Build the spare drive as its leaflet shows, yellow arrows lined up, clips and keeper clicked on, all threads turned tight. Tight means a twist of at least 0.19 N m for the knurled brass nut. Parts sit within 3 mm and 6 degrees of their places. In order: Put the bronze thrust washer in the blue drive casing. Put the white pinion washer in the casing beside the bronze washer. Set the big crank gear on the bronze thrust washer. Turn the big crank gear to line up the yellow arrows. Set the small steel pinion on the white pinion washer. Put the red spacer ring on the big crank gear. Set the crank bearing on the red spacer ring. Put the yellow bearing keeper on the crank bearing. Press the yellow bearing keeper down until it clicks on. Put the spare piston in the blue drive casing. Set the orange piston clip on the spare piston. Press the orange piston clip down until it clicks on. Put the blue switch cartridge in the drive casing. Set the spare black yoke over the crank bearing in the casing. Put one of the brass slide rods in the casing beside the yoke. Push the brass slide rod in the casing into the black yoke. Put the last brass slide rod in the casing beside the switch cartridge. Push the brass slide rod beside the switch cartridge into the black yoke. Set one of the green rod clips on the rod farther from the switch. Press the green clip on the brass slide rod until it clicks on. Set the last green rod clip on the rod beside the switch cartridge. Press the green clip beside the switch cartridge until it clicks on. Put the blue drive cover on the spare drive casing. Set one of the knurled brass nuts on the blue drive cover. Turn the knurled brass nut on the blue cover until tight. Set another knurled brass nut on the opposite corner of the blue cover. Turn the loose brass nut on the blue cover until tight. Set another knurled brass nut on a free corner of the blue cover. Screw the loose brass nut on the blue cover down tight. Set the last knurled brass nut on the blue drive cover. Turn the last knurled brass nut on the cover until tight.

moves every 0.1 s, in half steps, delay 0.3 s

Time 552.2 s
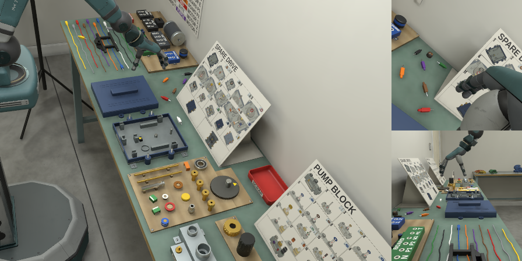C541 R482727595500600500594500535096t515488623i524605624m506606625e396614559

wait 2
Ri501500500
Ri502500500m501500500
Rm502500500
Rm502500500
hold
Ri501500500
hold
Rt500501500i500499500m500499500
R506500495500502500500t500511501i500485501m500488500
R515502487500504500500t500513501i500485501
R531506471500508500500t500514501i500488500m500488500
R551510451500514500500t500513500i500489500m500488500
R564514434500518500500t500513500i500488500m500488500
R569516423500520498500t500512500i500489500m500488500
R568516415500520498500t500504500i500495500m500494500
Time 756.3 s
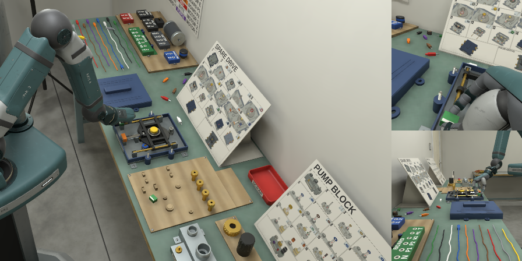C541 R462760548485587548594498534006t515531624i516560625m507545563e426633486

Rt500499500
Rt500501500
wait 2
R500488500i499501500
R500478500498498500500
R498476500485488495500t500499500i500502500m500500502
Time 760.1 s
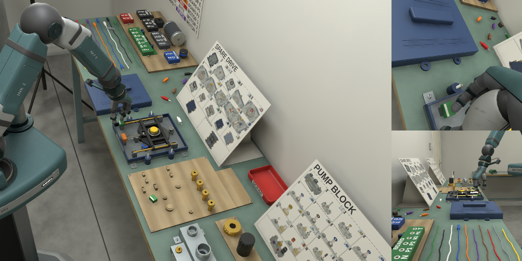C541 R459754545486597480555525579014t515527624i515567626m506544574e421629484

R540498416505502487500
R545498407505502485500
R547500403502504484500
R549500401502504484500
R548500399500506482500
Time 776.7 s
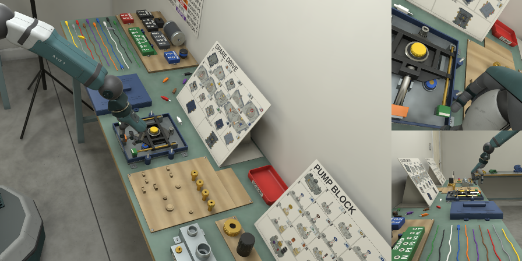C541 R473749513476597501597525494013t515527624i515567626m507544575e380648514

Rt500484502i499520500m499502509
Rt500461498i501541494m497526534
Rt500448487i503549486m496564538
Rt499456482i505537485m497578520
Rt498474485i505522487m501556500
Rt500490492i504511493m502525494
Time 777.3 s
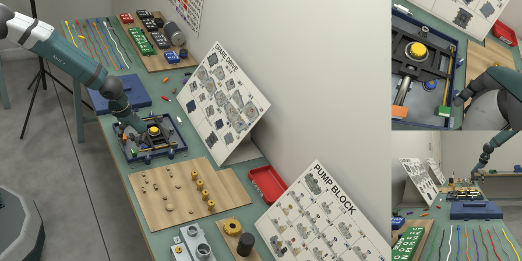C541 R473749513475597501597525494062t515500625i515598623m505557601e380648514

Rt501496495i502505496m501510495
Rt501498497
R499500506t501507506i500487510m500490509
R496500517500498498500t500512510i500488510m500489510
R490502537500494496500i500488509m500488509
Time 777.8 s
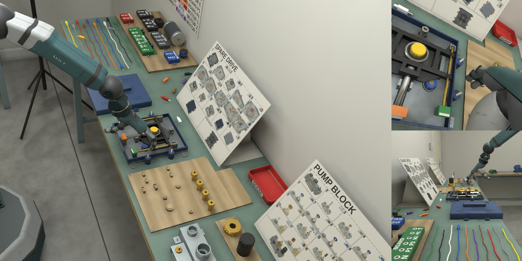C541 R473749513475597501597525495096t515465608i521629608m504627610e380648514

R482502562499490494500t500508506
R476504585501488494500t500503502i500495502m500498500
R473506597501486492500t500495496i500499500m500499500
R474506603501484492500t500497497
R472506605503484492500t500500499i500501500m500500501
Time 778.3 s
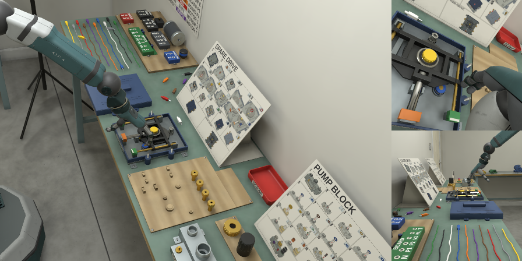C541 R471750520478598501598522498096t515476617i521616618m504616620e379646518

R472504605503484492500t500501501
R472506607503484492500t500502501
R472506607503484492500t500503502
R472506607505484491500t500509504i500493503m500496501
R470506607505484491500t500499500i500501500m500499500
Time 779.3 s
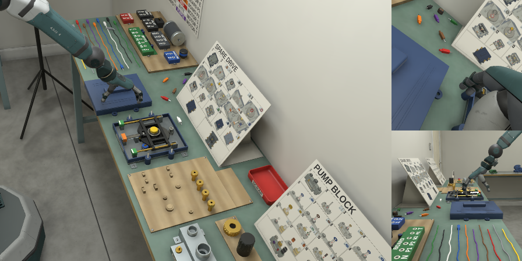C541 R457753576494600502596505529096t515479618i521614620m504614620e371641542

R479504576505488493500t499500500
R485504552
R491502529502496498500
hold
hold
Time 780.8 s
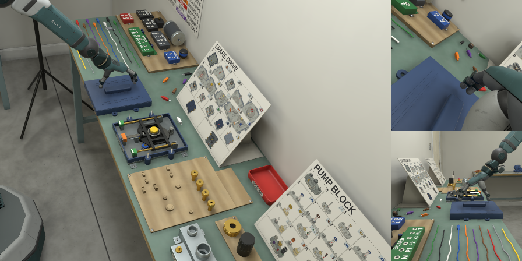C541 R451757601500600506591498541096t515479618i521615619m504616620e370645552

hold
R500500500
Rt500505503i500495503m500494504
Rt500511506i500490506m500488505
Rt500510505i500489506m500487504
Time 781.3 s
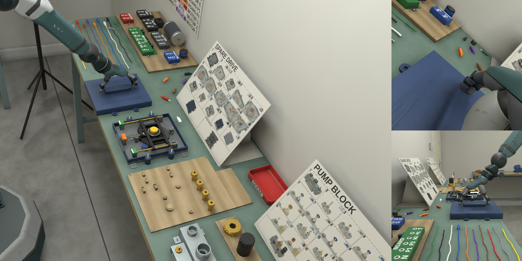C541 R451762601500600506591498541096t515479618i521615619m504616620e371648553

Rt500508503i500487504m500488502
Ri500495502m500501500
Rt500521505i500491503m500498500
Rt501533506i499484504m500494501
Rt501533505i499479505m500491501
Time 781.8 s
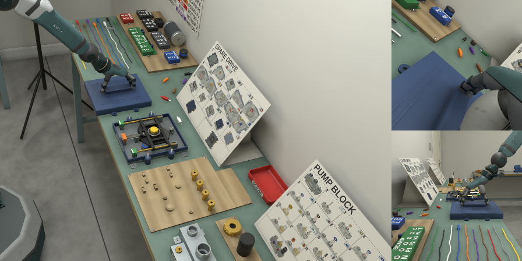C541 R451761601500600506591498541096t515483621i521607624m504605625e371648553

Rm500490501
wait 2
R500496500
R500488500
R502478500
R500468496
R496454484500502500500
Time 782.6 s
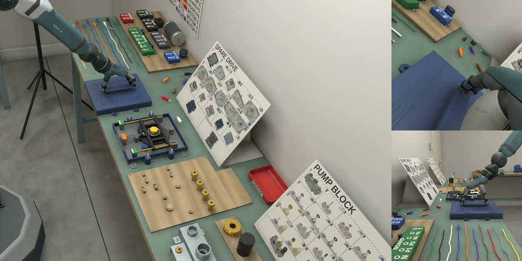C541 R451761601499600506591498541096t515487622i521609623m504607624e371647553

R495442466500506500500
R490444437500510500500
R483454411500514500500
R482468399500516500500
R482478395500516500500
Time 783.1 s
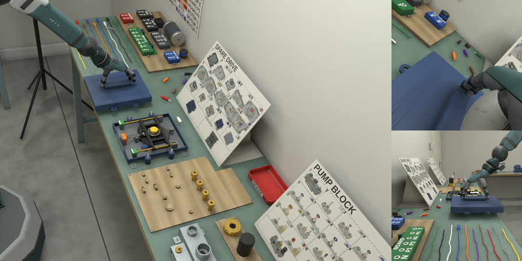C541 R450752598500600506592498540096t515487622i521609623m504608624e368641550

R481488391500518500500
R483492389500518500500
R483494389498518502500
R481494389498520502500
R481492389500520500500
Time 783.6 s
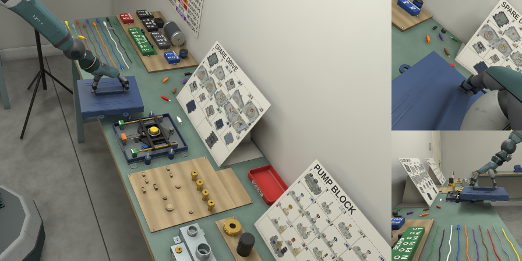C541 R445745571501600507597497525096t515487622i521609623m504608624e360628536

R483492389500522500500
R483494387500522500500
R481494387498522502500t500530504m501489501
R481492387498522500500
R481492389500524500500
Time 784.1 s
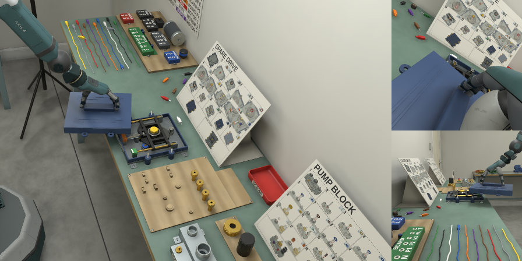C541 R441743543502600507600497506096t515487622i521609623m504608624e356623525

R483494389500524500500
R481494389498524502500
R484494395498522500500
R483494405500520500500
R487494429500516500500
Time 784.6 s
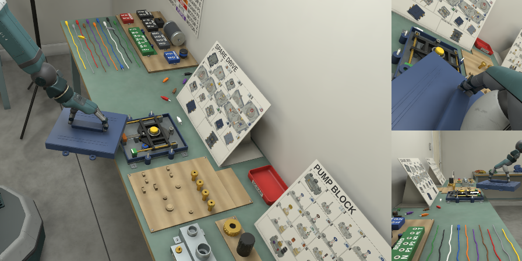C541 R436742518503600506599497488096t515487622i521608623m504607624e353620517

R491494453498510500500
R496496476
R499498490
hold
hold
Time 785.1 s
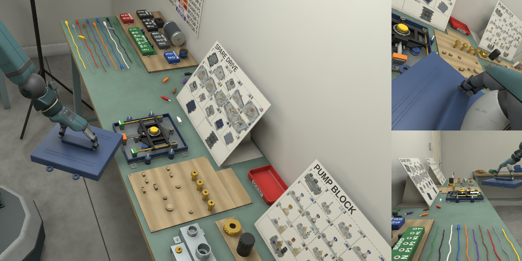C541 R433741498504600506596498472096t515487622i521608623m504607624e350619510

B501500501
B506500506
B515500517
B526501531
R502500500 B537501544
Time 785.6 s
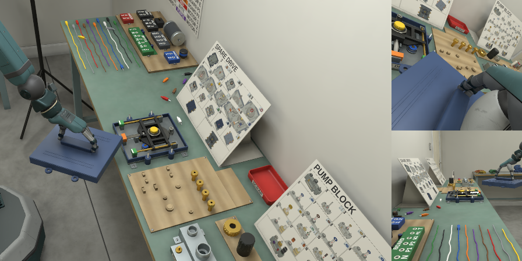C541 R433741497504600505596498472096t515487622i521608623m504607624e350619510

B547502554
B555503563
R502498500500500500500 B561504571
R500498502t502530504m500489501 B565505575
R500498502 B568505578
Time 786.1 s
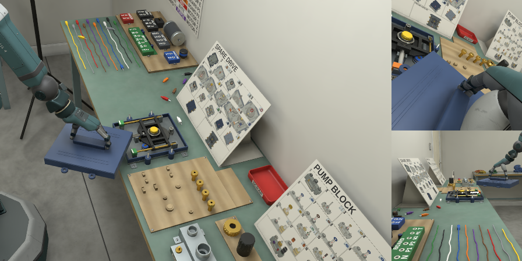C541 R444741502504600506599497484096t515487622i521608623m504607624e361619504

B569505578
B569505578
B565505575
B560504569
B554503561
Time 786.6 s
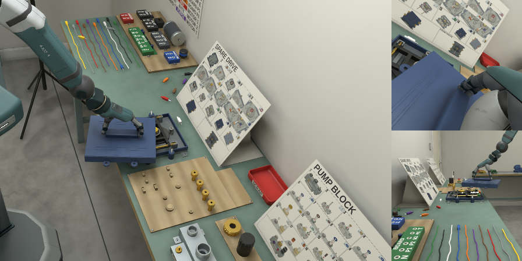C541 R471741518502600507599497514096t516487622i521609623m504607624e394619495

B546503551
B536502541
R498496500 B526501528
R498496498t500529504 B515501515
R500496496
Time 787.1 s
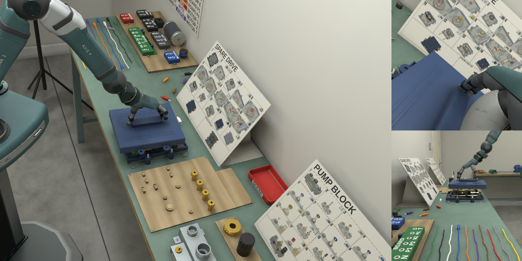C541 R487742534500600507594498535096t516487622i521609623m504607624e413619495

hold
hold
hold
hold
R494508503 B500500500
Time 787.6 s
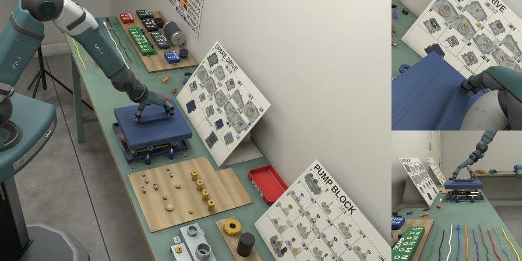C541 R490741538500600507592497540096t516487622i521609623m504607624e419619495

R490520505500498502500
R492528505
R496524504
R498514502t499529504
hold
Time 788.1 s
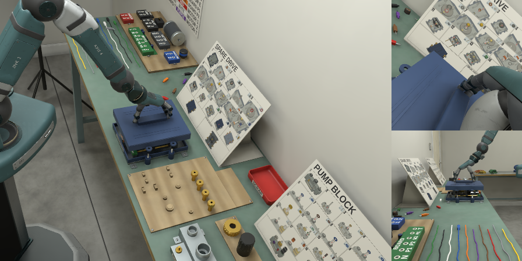C541 R489744539499600506591498540096t516487622i521609623m504607624e421621496

hold
R498498498
hold
R500502500
R500506500
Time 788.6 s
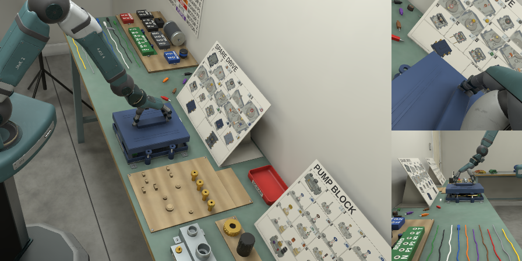C541 R489747539499600507591498541096t515487622i521609623m504607624e422622497

R500510500
R500510498
R500512498
R500514498
R500518500
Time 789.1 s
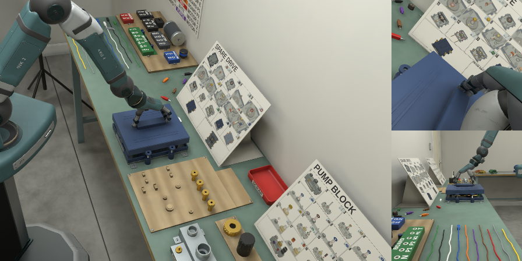C541 R489749539499600507591498541096t515487622i521609623m504607624e423623498

R500514500
R498506500
R498500498
hold
hold
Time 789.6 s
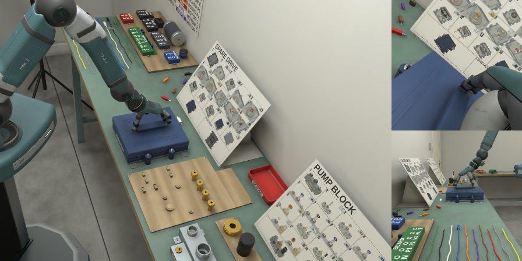C541 R489753539499600507591498541096t515487622i521609623m504607624e426625499

R500500498t500514503i500490503m500494501
Rt501500500i500499500m500500501
Rt500498500i500502499m500502499
Rt500496499i500504498m500504497
Rt499492496i500510493m500510492
Rt500491495i500507495m500509494
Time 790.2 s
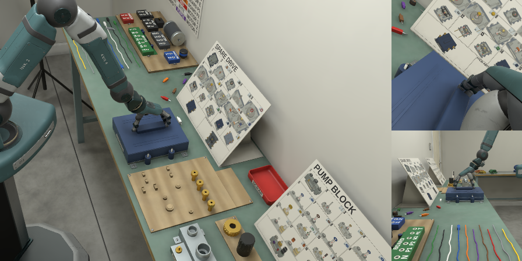C541 R489754539499600507591498541096t516486622i522610622m504609624e427625500

Rt500495497i500501499m500503499
Rt500499498m500498502
Rt500502499
Rt500502500
Rt502501500
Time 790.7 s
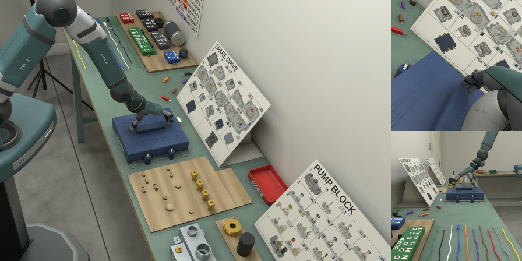C541 R489754539499600507591498541096t515477618i522618617m504618618e426625499

hold
Rt501500500
hold
hold
R500486500t499500500
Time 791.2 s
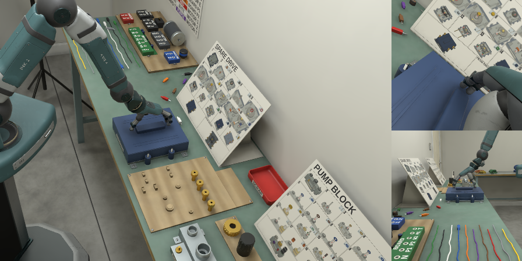C541 R489754539499600507591498541096t517479618i522615619m504615620e427625499

R500474500t498500500
R500466500
R500470500
R500480500
hold
hold
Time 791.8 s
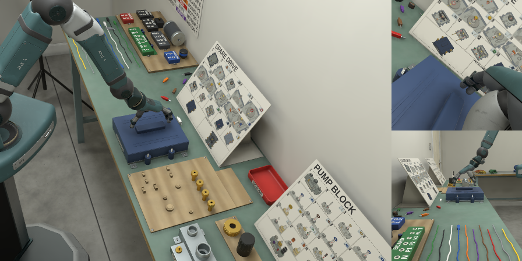C541 R489749539499600507591498541096t515479618i522615619m504615620e424623498

hold
Ri500499500
Rt500502502i500497502m500499501
Rt500505504i501494504m501496503
Rt500508504i502491505m502493504
Rt500508503i502493503m502492504
Rt500505502
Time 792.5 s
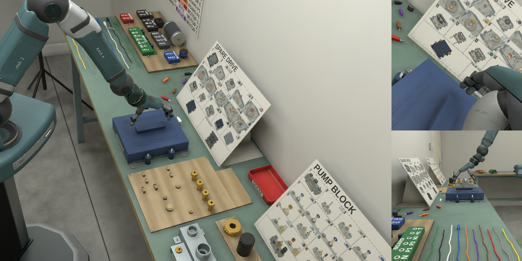C541 R489747539499600507591498541096t515480619i522613620m504615620e422621497

hold
hold
hold
hold
R507500491500502500500t500512501i500488501m500491500
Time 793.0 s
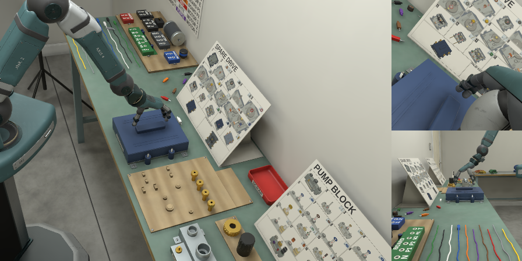C541 R489747539499600507591498541096t515488623i524605624m506606625e422622497

R516500480500506500500t500516501i500483501m500487500
R533500465500510500500t500514501i500485501m500488500
R549500447498512498500t500512500i500486500m500488500
R560500434498514498500t500512500i500487500m500488500
R567500425498516498500t500511500i500488500m500488500
R571500421496516498500t500510500i500494500m500488500
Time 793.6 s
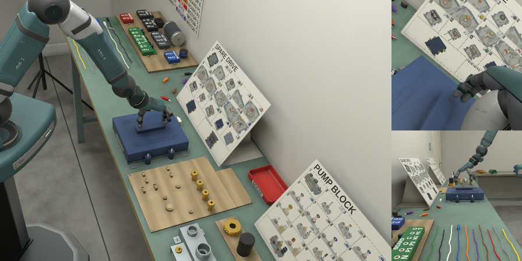C541 R492747535499600507593498537074t515503624i524590625m506594625e423622496

R570500419496516498500t500509500i500495500m500489500
R570500419496516498500t500502500i500496500m500495500
R570502419498514498500t500503500m500496500
R571506421496514498500t500503499i500499500
R571510421496514498500t501513497i499495499m500494498
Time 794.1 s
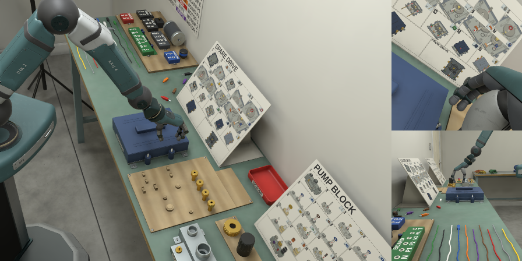C541 R511747515501600504597498523038t515520625i524574625m506574625e432626488

R563516428498512498500t501505499i500498499m500498499
R552524439498508496500t500498501i500501501m500501501
R532526461498504498500i501503501
R514524481
R503514492500502498500t500498500
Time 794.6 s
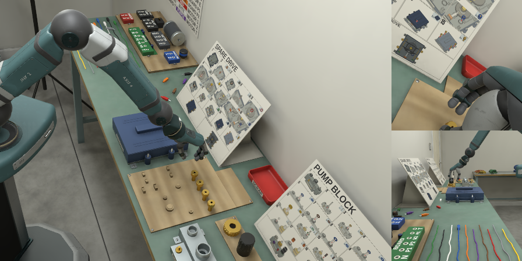C541 R528750496502600501599498511026t516528623i523569624m506569624e441633481

hold
hold
hold
R498506500
R498514500
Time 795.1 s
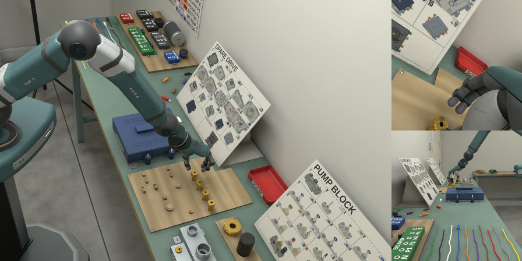C541 R531754493503600501600497509034t515522624i524572625m506571626e444636480

R498524500
R500528500
R500526500
R500520500
hold
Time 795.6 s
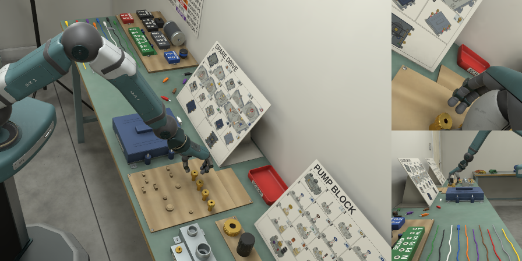C541 R531758493503600500600497509034t515522624i524572625m506571626e445637481

R500502500
R498500500
Rt500505500i500495500m500494500
hold
Ri500495500m500494500
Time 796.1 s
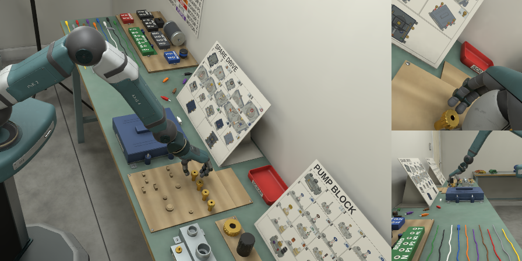C541 R531761493503600500600497509034t515522624i524572625m506571626e447640481

Rt500504500i500495500m500495500
Rt500504500i500495500
Rt500504500
Rt500502499i499499499m500498498
Rt501506498i499498499m500496498
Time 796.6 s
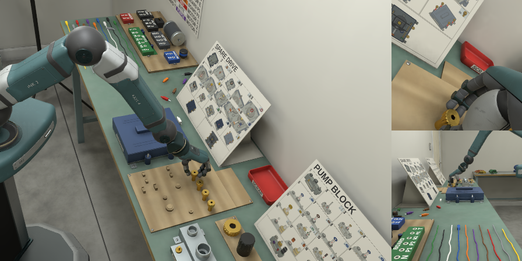C541 R531761493503600501600497509020t515528624i524564626m506563626e447639481

Rt501508498i499497499m500495498
Rm500496499
Rt500508498i500496499m500495499
Rt500508498i499495499
Rt500509498m500494498
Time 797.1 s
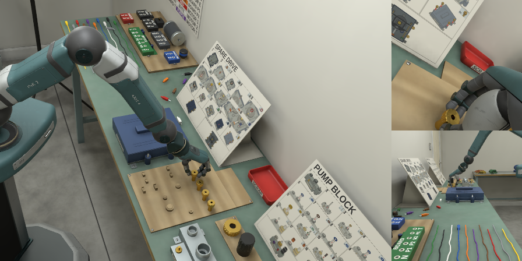C541 R531761493503600501600497509017t516530624i524563625m506562625e447640481

Ri499495499
hold
R500494500
R500482500
R498462504500498500500t500508498i500497499m499496498
R495440509t500507498
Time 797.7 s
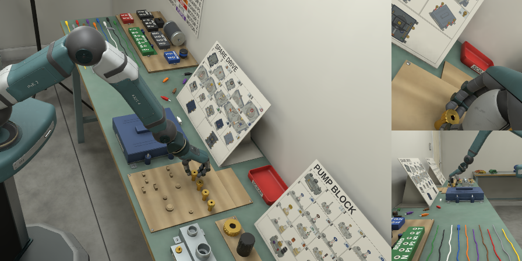C541 R531761493503600501600497509017t516530624i524562625m507561626e447639481

R484430526500494500500
R471432551500490500500m500496499
R457448575500484502500t500509498
R452466587500482502500i499496499
R451480591500480502500m500495498
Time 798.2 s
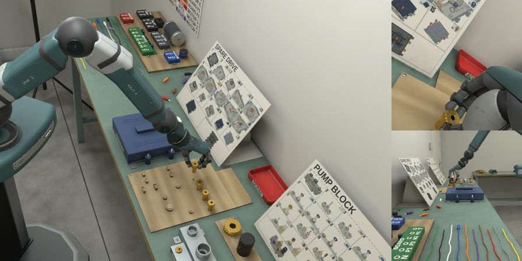C541 R529748496503600500599497512017t515529624i524562625m506561625e439630482

R449490593500480500500t500508498
R445496596500478500500
R445498596500478500500t500507498i499497499m500496498
R445500596500478502500
R447500596500478502500t500506498
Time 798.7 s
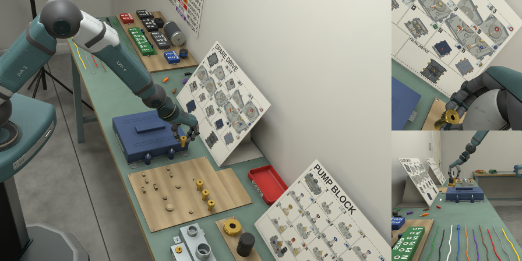C541 R518742516503600500596497527017t515530624i524562625m506562626e431625488

R447500598500478502500t500508498i500497499
R445500598502478500500t500509498i500496499m500495499
R445502596502478500500t500510498
R445504596500478500500m499495498
R447508592500480502500t500509498
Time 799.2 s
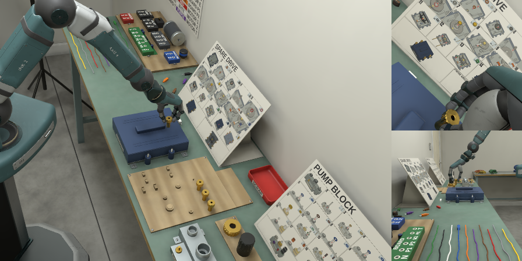C541 R504741540502600500589498546017t515529624i524562625m507561625e426624497

R452514583500482502500t500507498i499497499
R462518564502486500500t500506498i499498499m500496498
R476522539502492500500t500505499m500497499
R488518519t500507499
Rt500509497i500496499m500495498
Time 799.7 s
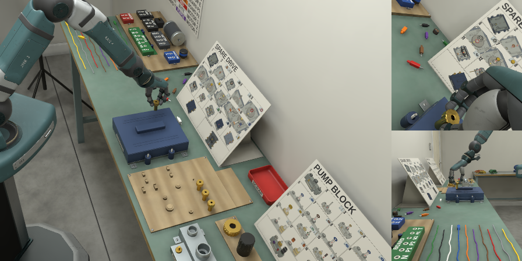C541 R490744565502600500578498562017t515530624i524562625m506561625e423626508

Rt500510497
hold
Ri499495499m500494498
R500502500500498498500
R502508500498496498500
